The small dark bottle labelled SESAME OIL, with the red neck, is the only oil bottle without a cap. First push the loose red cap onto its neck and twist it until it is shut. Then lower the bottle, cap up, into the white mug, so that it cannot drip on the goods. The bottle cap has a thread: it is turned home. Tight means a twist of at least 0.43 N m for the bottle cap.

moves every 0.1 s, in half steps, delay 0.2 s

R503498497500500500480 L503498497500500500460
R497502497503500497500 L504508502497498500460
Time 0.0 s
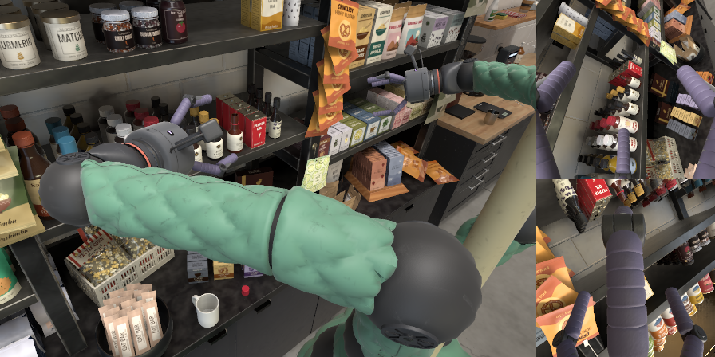C537 R583599486410536525475506403102e644563385 L486576382545519587576543451102e541562300

R487506498507500496500 L505528509494496500460
R475514499513500491500 L507558520489490499500
R462522499521500487500 L509592532482486498500
R455528500526502485500 L512616540476482497462
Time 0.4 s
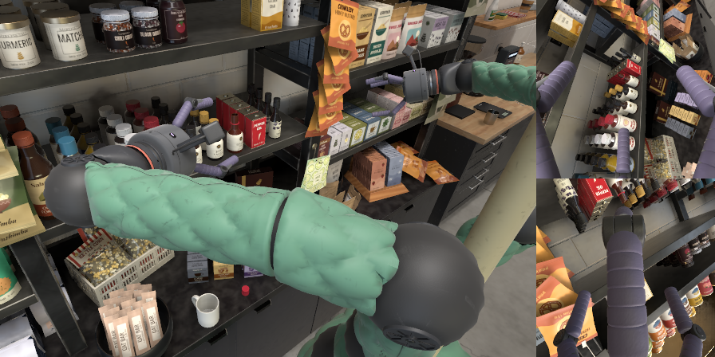C537 R582600486411537526475509403095e645563385 L487579383544520587577542451098e542563300

R449532500528502483500 L514630543473480497500
R446534500528502483500 L516634545473478497500
R446534500529502482500 L516636545472478498500
R448534501529502482500 L514638546472478498500
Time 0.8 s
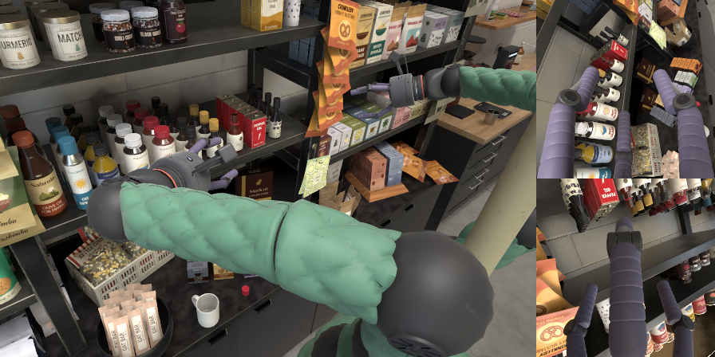C537 R574605487414540532476524406082e647564384 L488598390536531588582534454062e543563298

R448534501529502482500 L514638546472478498500
R446534500529500482500 L514638546472478498500
R446534500529500482500 L514638546470478497500
R446534500529500482500 L514636549472478496500
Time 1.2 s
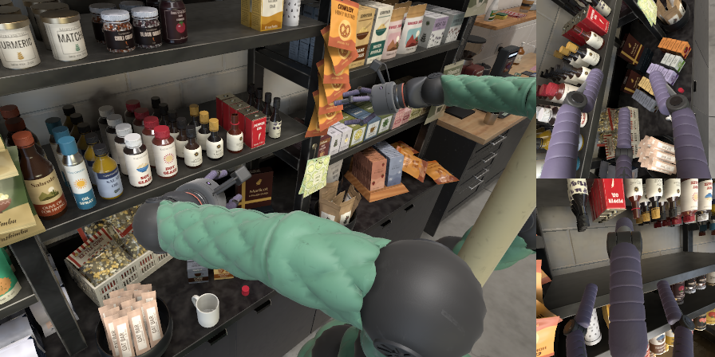C537 R565611487419543540479542412082e649566385 L490621398526544586588526460054e541565297

R446534500528502480500 L514636549472478496500
R446532500529502482500 L513634550473476497500
R445532501529502482500 L514636552473476497500
R448532501528502483500 L515634553473476497500
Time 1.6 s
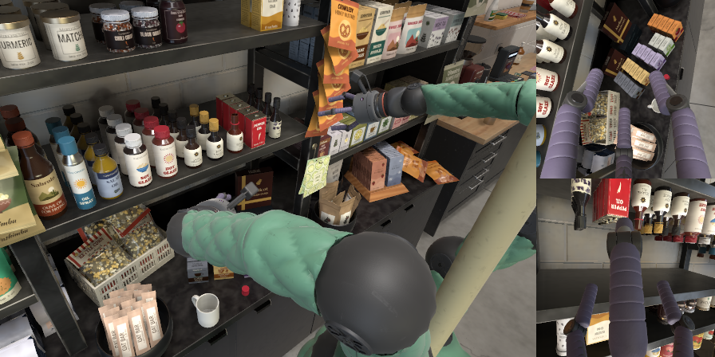C537 R555617488424544547484558420082e650567389 L492644407517557581593518467054e533566300

R448532501528502483500 L517634555472476496500
R448532501528500483500 L514632557473474494500
R446532500529500482500 L514630560473474494500
R446532500529500482500 L514630560476474494500
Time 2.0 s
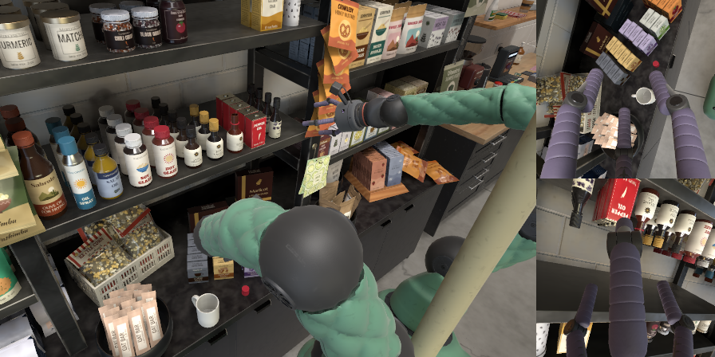C537 R546623488428543555490572431082e648569395 L494667416509568572597511478054e521568311

R446532500529502482500 L515628562476474494500
R448532501529502482500 L515628565476472494500
R446532500529502482500 L515626567475472493500
R446530500529500482500 L513624572475470493500
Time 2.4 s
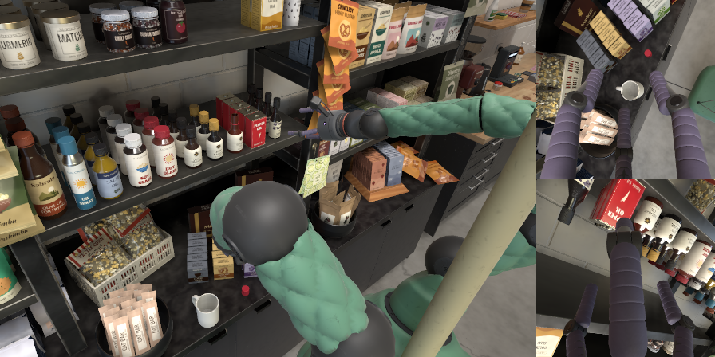C537 R537629489433540563498583444082e643575399 L496689427502578563599505491054e510575329

R445532501529500482500 L513622574478470493500
R445530501529500482500 L513622577478470493500
R446532500529502482500 L513620577479470492500
R445530498528500483500 L515618577479470492500
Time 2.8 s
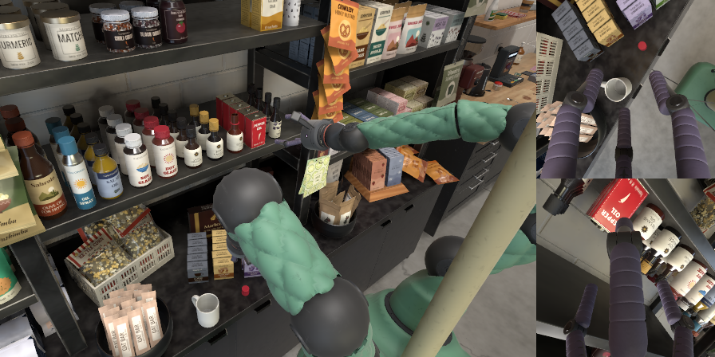C537 R528635489437536569507591459082e635578404 L498710439496586551600500507054e504586351

R446530500528500483500 L513616577481470493500
R448530501529500485500 L513614574481470493500
R449528503529502485500 L510614569479472492500
R447530504529502485500 L511614563476474492500
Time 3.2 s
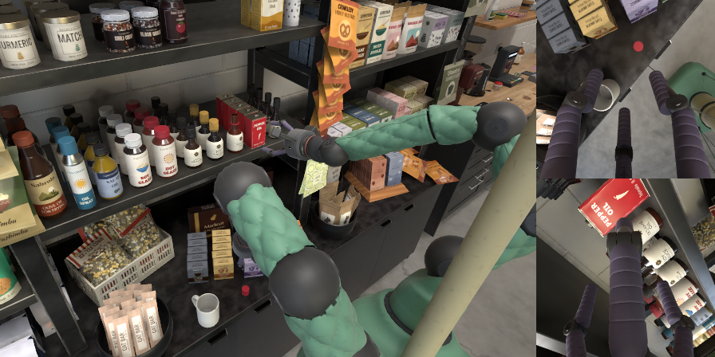C537 R518641490441530575516595474082e625581410 L500730451493592538597498523054e501600375

R443530505529502485500 L508618554476476492500
R442530507529500485500 L507620547474480491500
R443532511529500485500 L505620539474482491500
R445528514529500488500 L503616530472486490500
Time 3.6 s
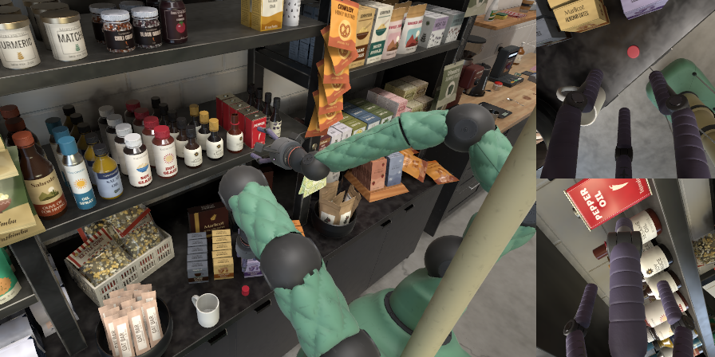C537 R509646491444522580524597490082e614585415 L501750461493597524593498538054e501616395

R451524517526502490500 L502610520474488491500
R461518519520502495500 L502594511476490492500
R473508518514500501500 L502572506482494492500
R485502513 L501546501488496495500
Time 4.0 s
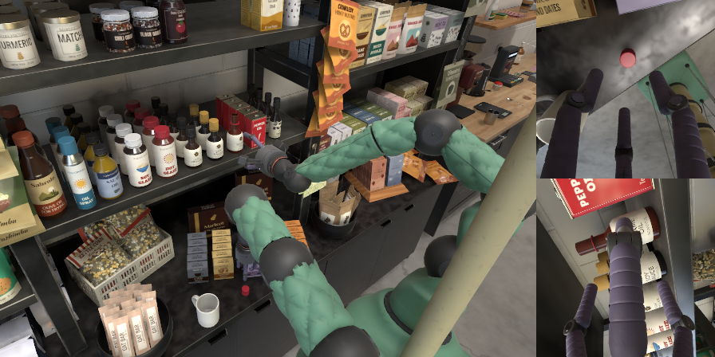C537 R500651494446513583531595505082e602591420 L501769467497600507589499545054e502637407

R494498505504500502500
L501506499
hold
hold
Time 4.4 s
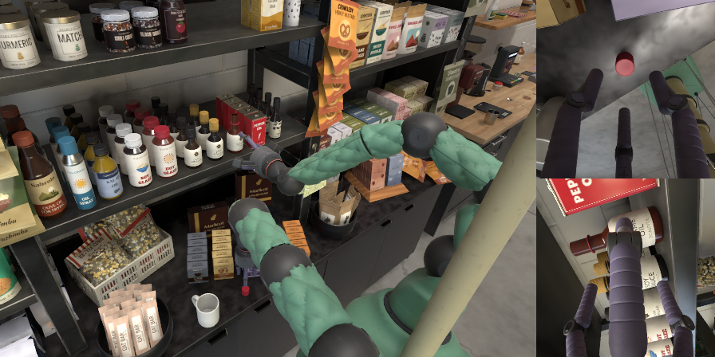C537 R497653496446509584530595510082e597595422 L501777467500600499588500548054e504650410

hold
hold
L500496497
R502494496 L500494494
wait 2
R502494496
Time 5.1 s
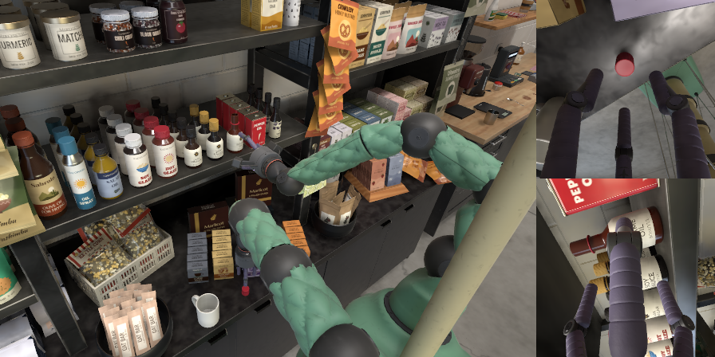C537 R497653496446509584530595510082e596595422 L501778467500600500588500548054e504650410

hold
hold
R489500512500504500497 L500510497
R476504527500506500500 L499528496
R462508547500510500500 L499552496
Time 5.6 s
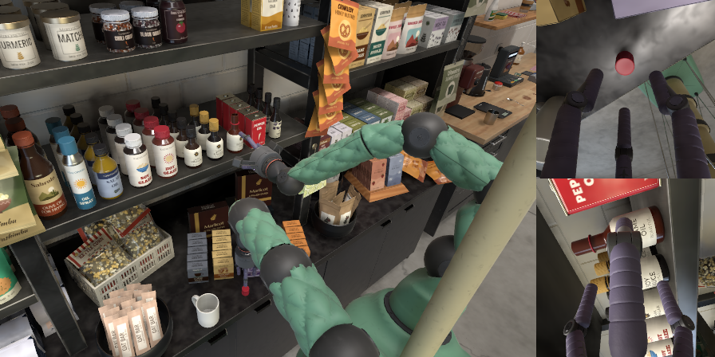C537 R497652496446509584530595509082e597595422 L501777467500600500588500548054e504650410

R455510561500510500500 L498568494
R455506567 L497570497
R461500564 L499566496
R471496552 L500550497503500500500
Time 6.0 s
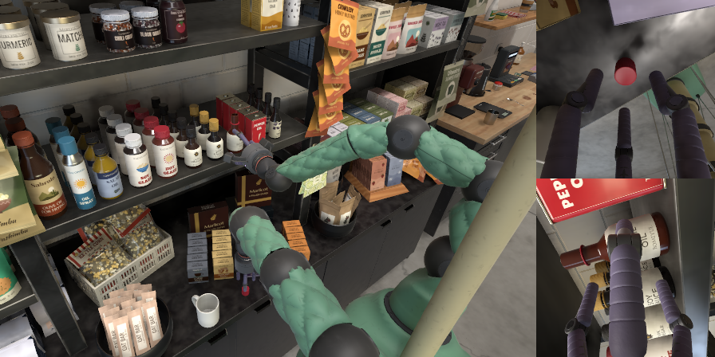C537 R491654504451509587531595508079e590598425 L501786467500600499588500548054e505656410

R479496540503500500460 L502536496503500500460
R487496522501500499460 L500518497503500500460
R494496511500500500460 L500508497501500501460
R499496501500500500490
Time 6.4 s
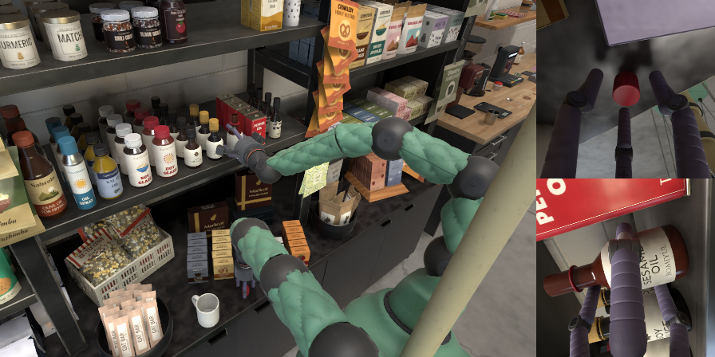C537 R485654514452508587531595508067e584602430 L501795467500600500588500548054e506666410

R499496499500500500490 L503498497500500500460
R500496497500500500490 L501498499500500500468
hold
hold
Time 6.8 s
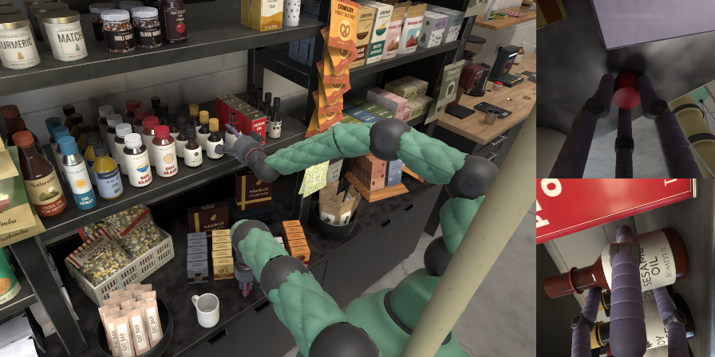C537 R485654515452509587531595508066e583603431 L501796467500600500588500548028e506668410

hold
hold
hold
R506484486 L499480496500494500500
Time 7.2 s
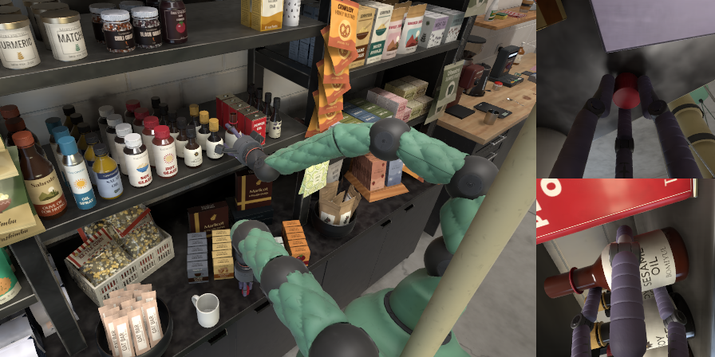C537 R485654515452509587531595508066e583603431 L501796467500600500588500548028e506668410

R513474472 L498460494500486500500
R530472444 L496428493500474500500
R546478416 L495406491500464500500
R564490400503500500500 L494390490500458500500
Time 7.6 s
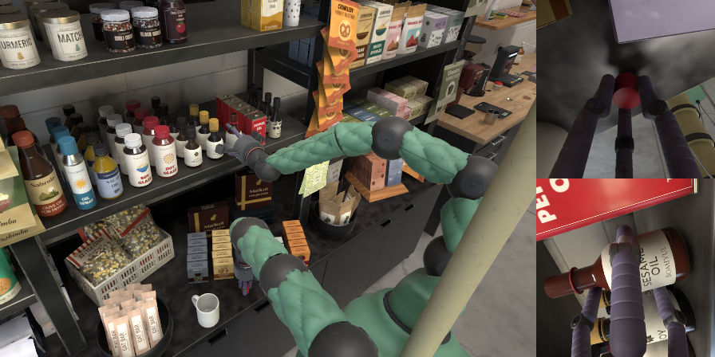C537 R486653513451509587531595507066e584602430 L500793467500600500586500551028e506666410

R575502404503498500500 L492386488500454500500
R592520434503494500500 L488390487497454500500
R607540467500490500500 L484398482497454500500
R616554495500486500500 L477408475499454501500
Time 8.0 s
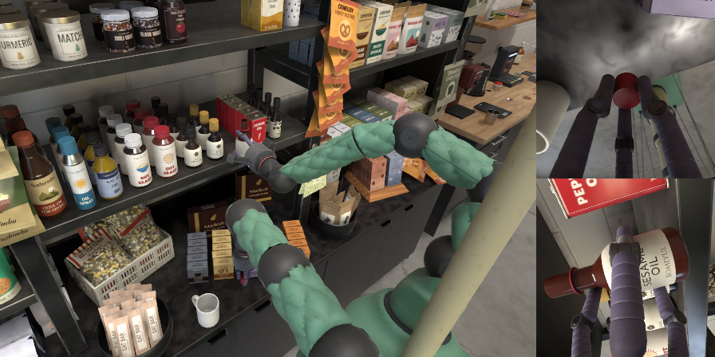C537 R496652498451508587531595508066e593596423 L499776465500600501571500570028e503649409

R620564508500484500500 L471416467500456503500
R610578504500480500500 L464424460500456503500
R595592490500474500500 L459428454500454503500
R566606468500466500500 L456434451500454503500
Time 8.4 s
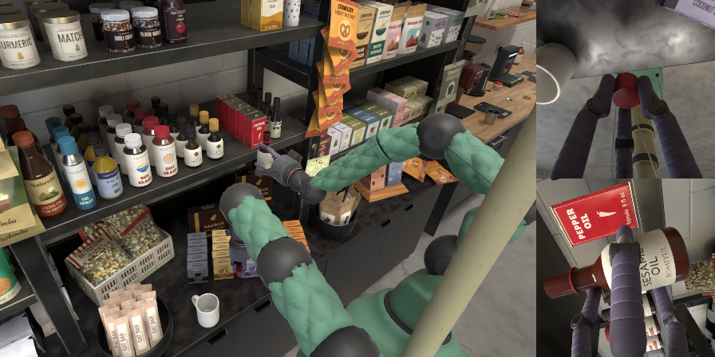C537 R515661497444508582530595511066e606595422 L495761461499600500551500586028e500635405

R535614450500462500500 L455434449500454503500
R507620435500458500500 L455434452500456503500
R489620427500456500500e489582550 L456434451498454504500
R480618424500456500500 L456434451498454504500
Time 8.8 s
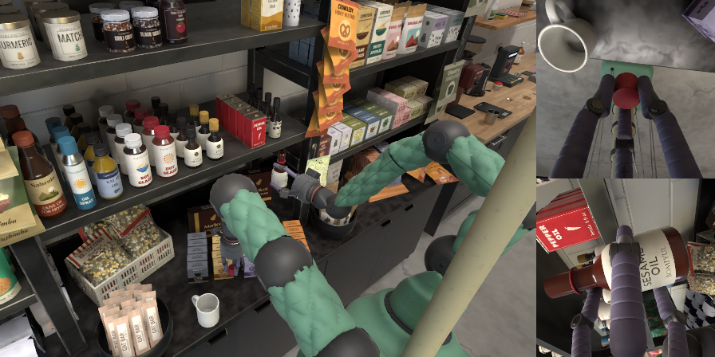C537 R525679493429508570528595516066e613600426 L488750454497600500526501596028e496623398

R478616421500456500500 L455434449498454504500
R478616421500456500500 L456434451500456503500
R478616421500456500500 L456436451500456503500
R478618421500456500500 L456436451500454503500
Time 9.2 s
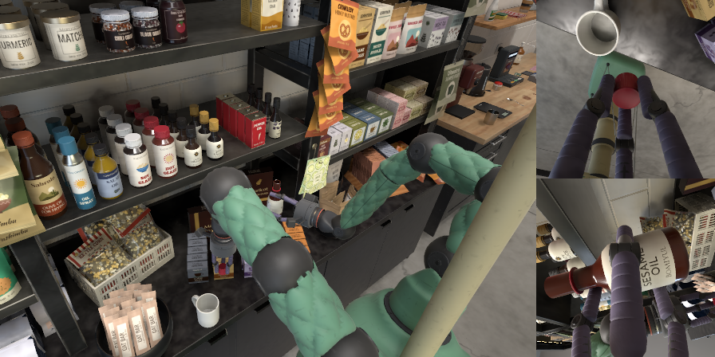C537 R522699481414508550522595523066e611614434 L481739446495600499500501600028e492614390

R478616424500456500500 L456436451500454506500
R472612423501458499500 L461440457500454506500
R466608423501458499500 L468446461500456506500
R453598424501462499500 L480456472500456506500
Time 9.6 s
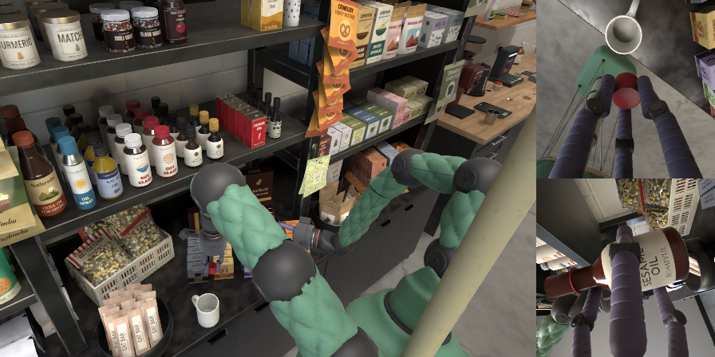C537 R519719468404508527516595527066e608630443 L474729438493600498474500597028e490605381

R443590427500464500500 L490464482501456507500
R430576431500470500500 L500474492501456507500
R420566434500472500500 L507482499501456510500
R411552440501478499500 L512488505501456510500
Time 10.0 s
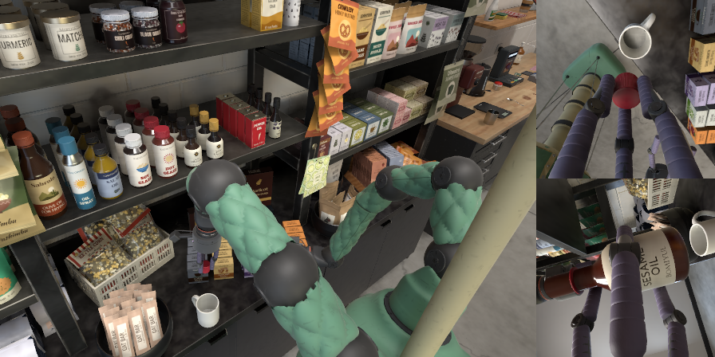C537 R511736456400508505509595531066e603647448 L470722434491599496450499587028e490600376

R405540445501482499500e423552477 L518492508502456511500
R399528450501486499500 L522494513502456511500
R398518454500488500500 L523498514502456511500
R402512459500490500500 L526500517502456511500
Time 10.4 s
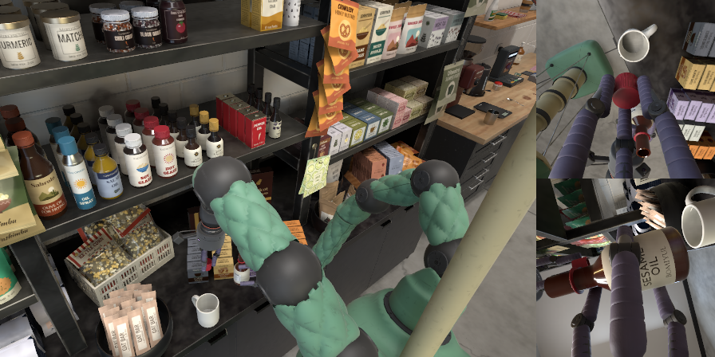C537 R496746446401508492505595532066e591659447 L472721435486599493430495572028e493599377

R409508464500492500500 L527502519502458511500
R427504472 L525502516502464509500
R447502480500498500500 L521500511501472507500
R471498488 L512498505
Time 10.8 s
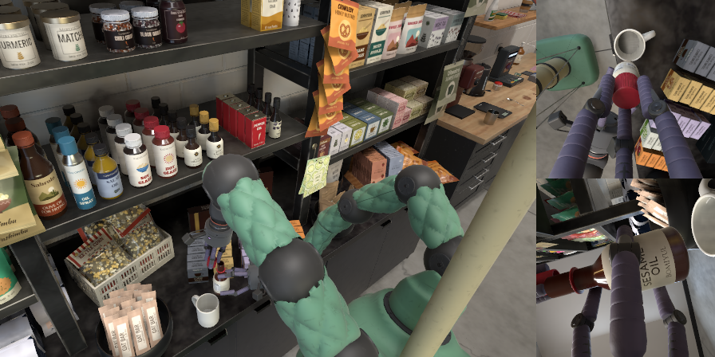C537 R480749439401508486503595532066e579664442 L476721438482598491415489552028e496600381

R488494495500500500500
hold
hold
hold
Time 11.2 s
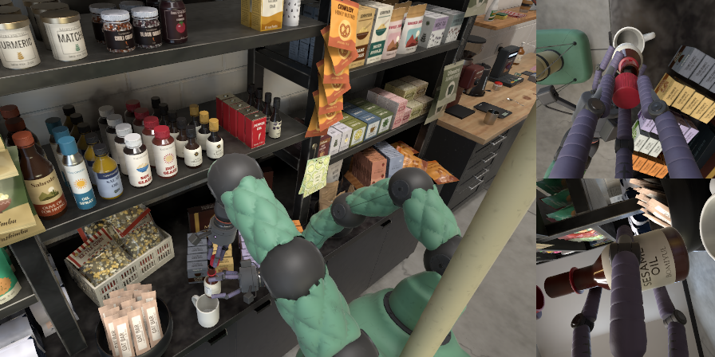C537 R475750437401509485504595532066e574666440 L478722439480597489411487544028e498601383

R501496499
L501498499
L499502499
L496504498
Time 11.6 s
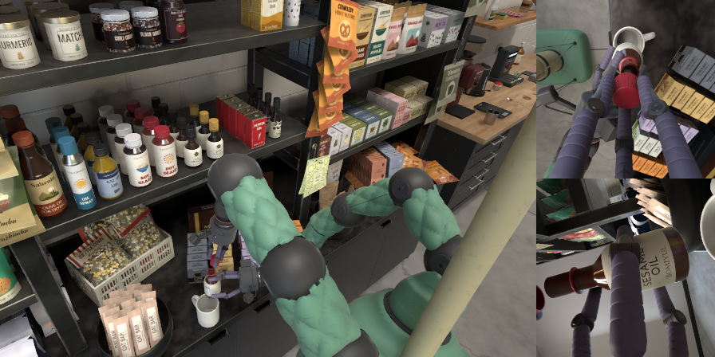C537 R474750437401509485504595532066e574666440 L478722439480597489411487544028e498601383

L495506497
L492504497
L492504497503500500500
L495504497
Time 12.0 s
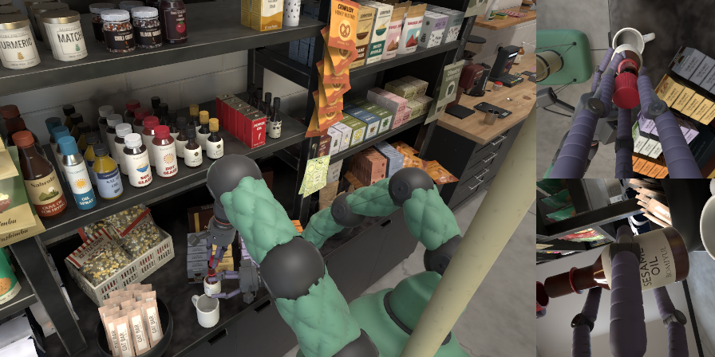C537 R475750437401509485504595532066e574666440 L477723439481597489411487544028e498602383

L496506496
L497506497
L496506496
L497504497502500496500
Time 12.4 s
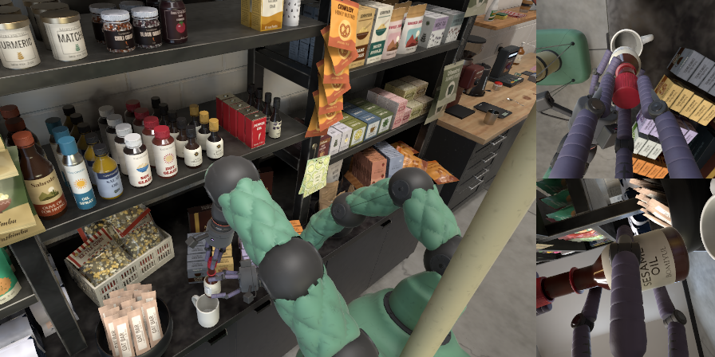C537 R475750437401509485504595532066e574666440 L475724439481598490411487544028e497602383

L499504496505500490500
L499504496509500484500
L497506497513500478500
L496506496513500475500
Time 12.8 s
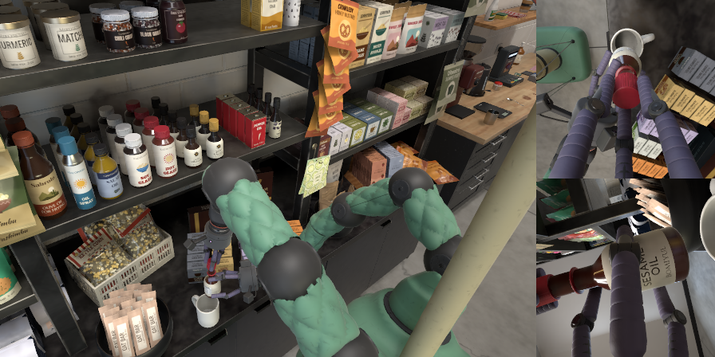C537 R475750437401509485504595532066e574666440 L475726439484598491411489544028e495603383

L497508497513500475500
L500508497510500481500
L501510499
L503510497503500495500
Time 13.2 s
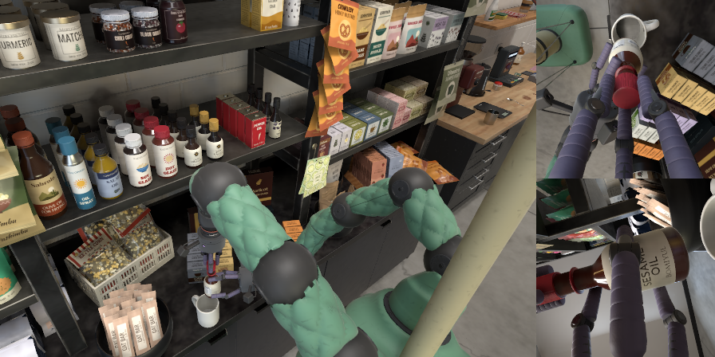C537 R474750437401509485504595532066e574666440 L474727438497600498410498543028e491603379

L503510497
L503510497
L501512499
L501510499
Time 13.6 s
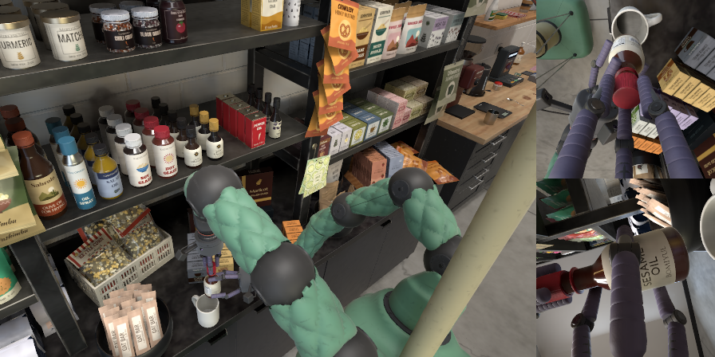C537 R474750437401509485504595532066e574666440 L474729438501600500410500543028e489605378

hold
hold
hold
L504502499501518501500
